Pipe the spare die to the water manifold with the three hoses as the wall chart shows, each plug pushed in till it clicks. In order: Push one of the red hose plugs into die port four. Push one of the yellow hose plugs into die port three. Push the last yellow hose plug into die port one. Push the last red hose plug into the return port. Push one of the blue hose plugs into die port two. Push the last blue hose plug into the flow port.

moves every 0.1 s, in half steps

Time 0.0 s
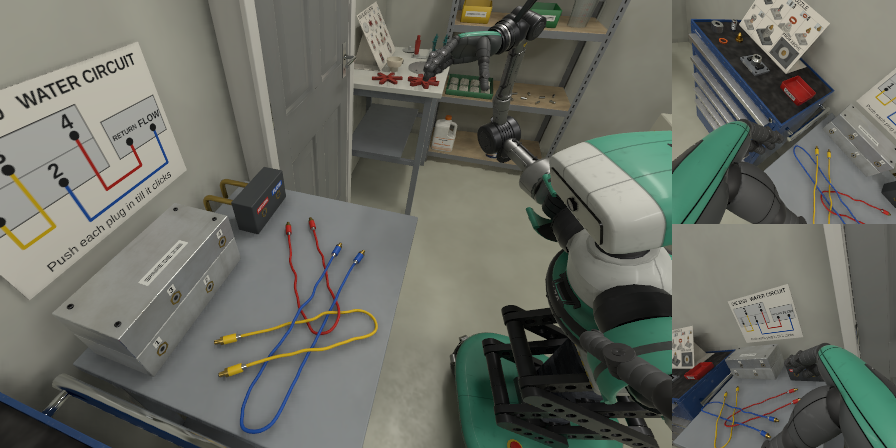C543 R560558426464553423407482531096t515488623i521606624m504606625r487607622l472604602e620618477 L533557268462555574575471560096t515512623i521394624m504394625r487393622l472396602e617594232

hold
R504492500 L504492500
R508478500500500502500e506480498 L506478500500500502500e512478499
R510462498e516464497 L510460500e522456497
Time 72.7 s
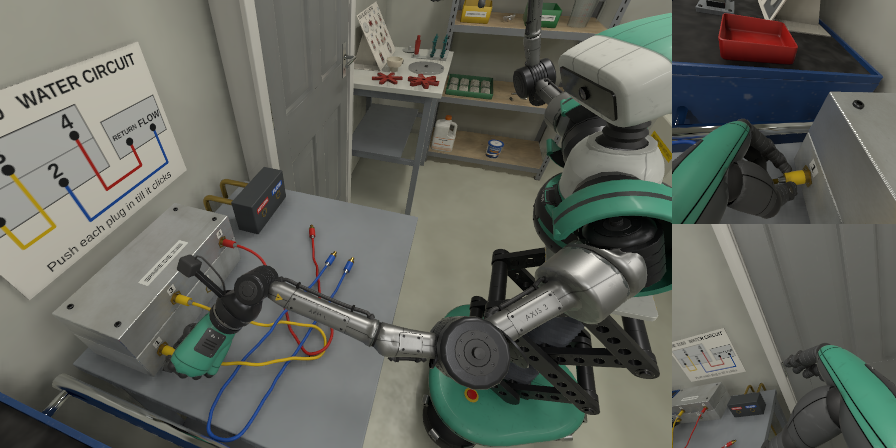C543 R569530482445553435418482555096t515488623i521606624m504606625r487607622l472604602e649588510 L424637317435570528526486596001t513465624i516441625m507455562r490457556l478458551e544612305

hold
hold
hold
hold
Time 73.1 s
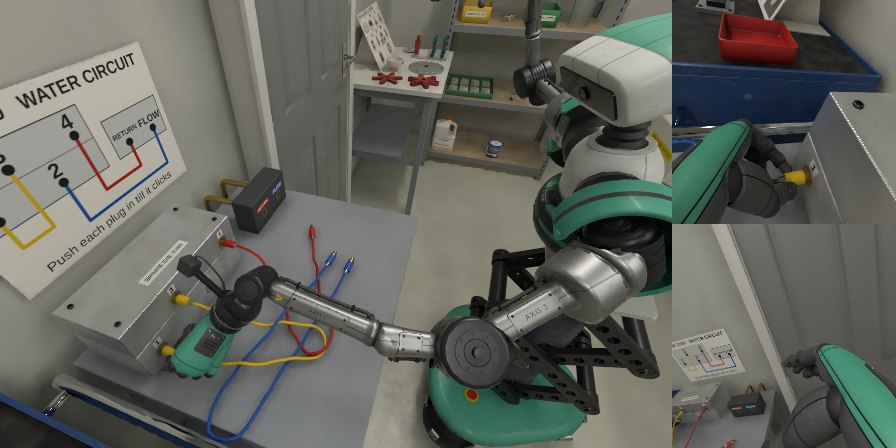C543 R569530482445553435418482555096t515488623i521606624m504606625r487607622l472604602e649588510 L424637317435570528526486596001t513465624i516441625m507455562r490457556l478458551e544612305

hold
hold
hold
hold
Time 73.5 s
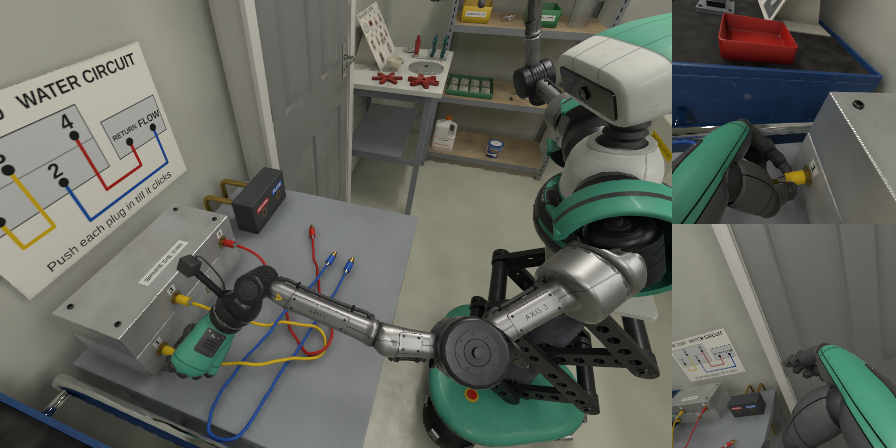C543 R569530482445553435418482555096t515488623i521606624m504606625r487607622l472604602e649588510 L424637317435570528526486596001t513465624i516441625m507455562r490457556l478458551e544612305

hold
hold
Lt503464482i507536480
hold
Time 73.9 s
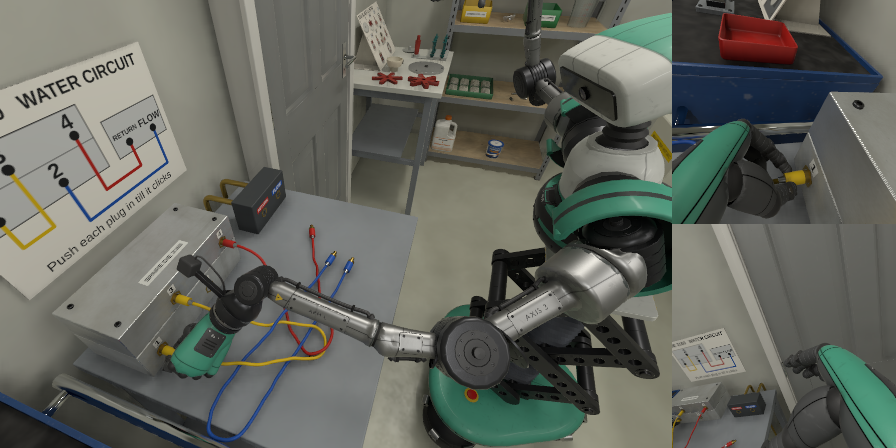C543 R569530482445553435418482555096t515488623i521606624m504606625r487607622l472604602e649588510 L424637317435570528526486596001t513464624i516441625m507455562r490457556l478458551e544612305

hold
hold
hold
hold
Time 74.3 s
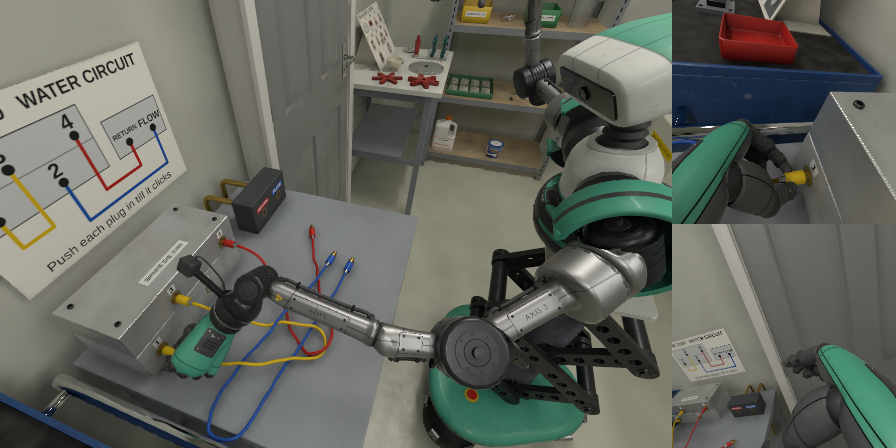C543 R569530482445553435418482555096t515488623i521606624m504606625r487607622l472604602e649588510 L424637317435570528526486596001t513464624i517441626m507455562r490457556l478458551e544612305

hold
hold
hold
hold
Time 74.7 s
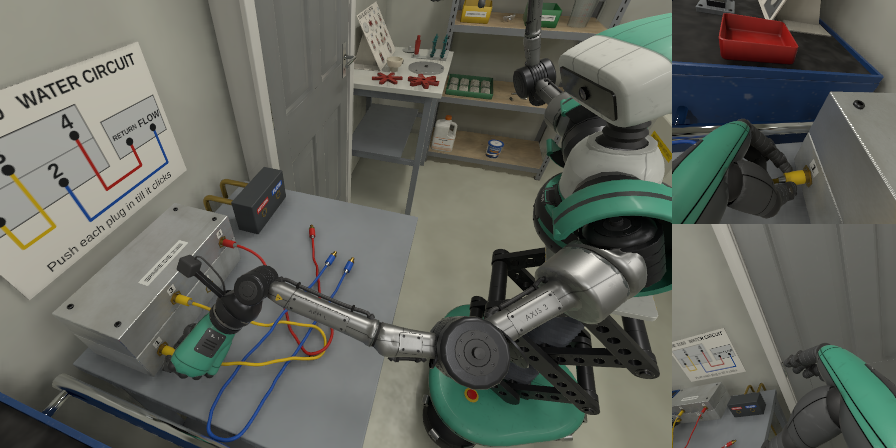C543 R569530482445553435418482555096t515488623i521606624m504606625r487607622l472604602e649588510 L424637317435570528526486596001t513464624i517441626m507455562r490457556l478458551e544612305

hold
hold
hold
hold
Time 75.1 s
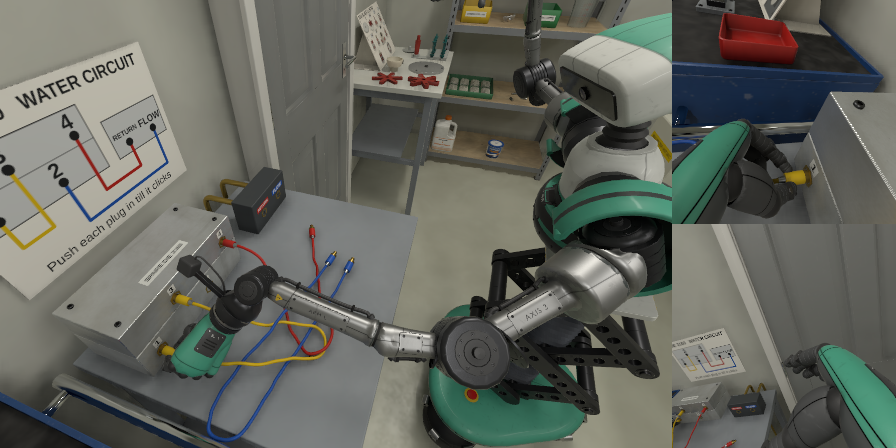C543 R569530482445553435418482555096t515488623i521606624m504606625r487607622l472604602e649588510 L424637317435570528526486596001t513464624i517441626m507455562r490457556l478458551e544612305

hold
hold
hold
hold
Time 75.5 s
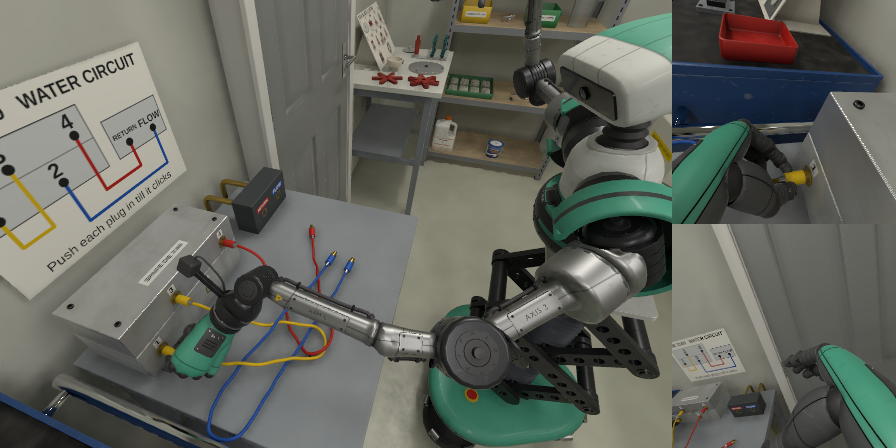C543 R569530482445553435418482555096t515488623i521606624m504606625r487607622l472604602e649588510 L424637317435570528526486596001t513464624i517441626m507455562r490457556l478458551e544612305

hold
hold
hold
hold
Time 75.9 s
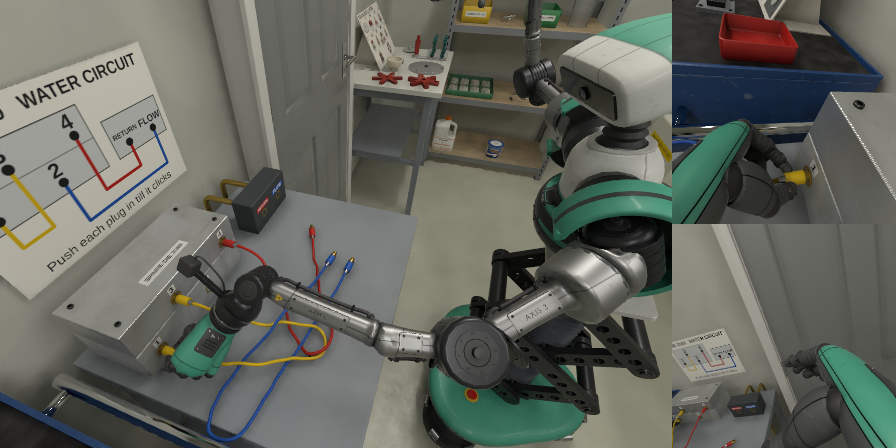C543 R569530482445553435418482555096t515488623i521606624m504606625r487607622l472604602e649588510 L424637317435570528526486596001t513464624i517441626m507455562r490457556l478458551e544612305

hold
hold
hold
hold
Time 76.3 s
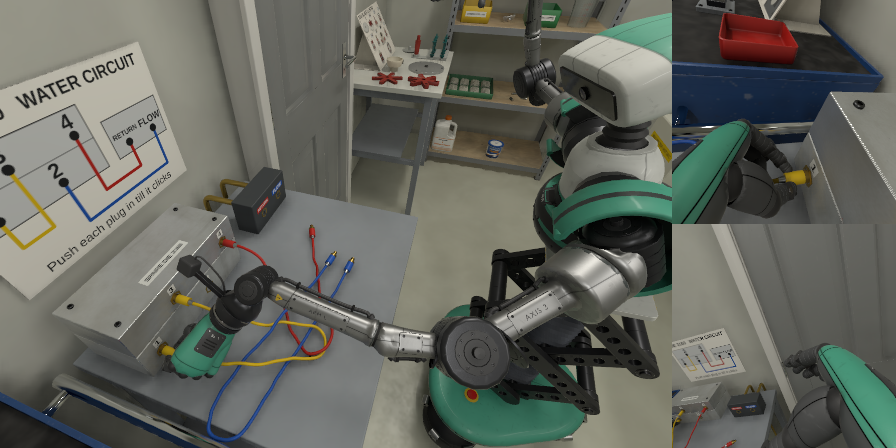C543 R569530482445553435418482555096t515488623i521606624m504606625r487607622l472604602e649588510 L424637317435570528526486596001t513464624i517441626m507455562r490457556l478458551e544612305

Lt502464481
Lt501469485i505532483
L502498500t500486495i502514495
L500498500t500501500i500499500
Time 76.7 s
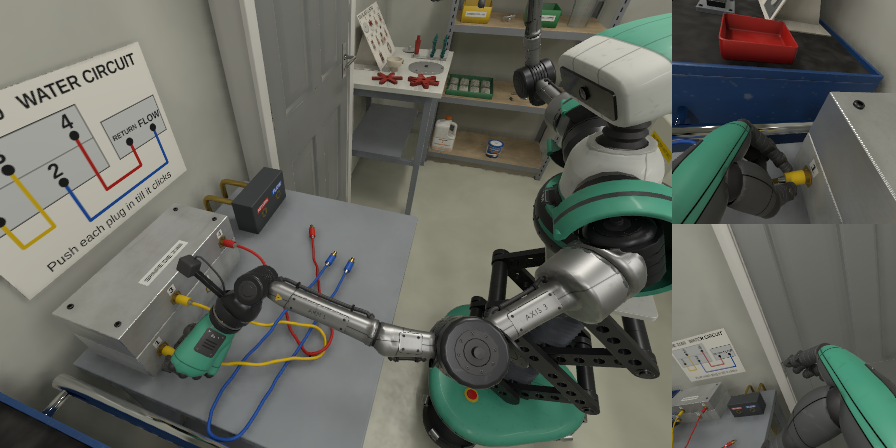C543 R569530482445553435418482555096t515488623i521606624m504606625r487607622l472604602e649588510 L424637317435570528526486596002t513465624i517441626m507455562r490457556l478458551e544612306

hold
L502494498t500501500i499498500
L504488496t501502500i500499500
L506478496t501505500i500496500m500500501
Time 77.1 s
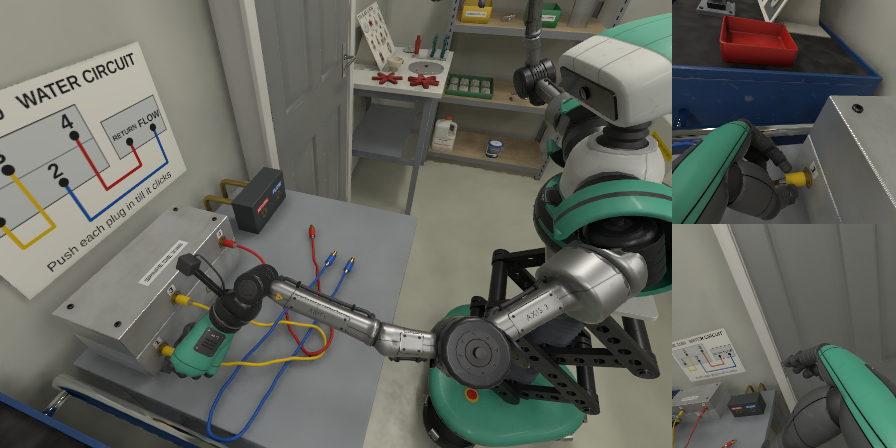C543 R569530482445553435418482555096t515488623i521606624m504606625r487607622l472604602e649588510 L425635316435570528526486595007t513468624i516438626m507455563r490457556l478458551e545612305

L508464496t501510500i499491500m500500502r500501502l500500503
L508450496t501510500i499491500m500501507r500502506l501502505
L512426497498502500500t501507500r500502504l501503505e499472486
L516406501498508498500t501503500m500500506r500502506l501502505
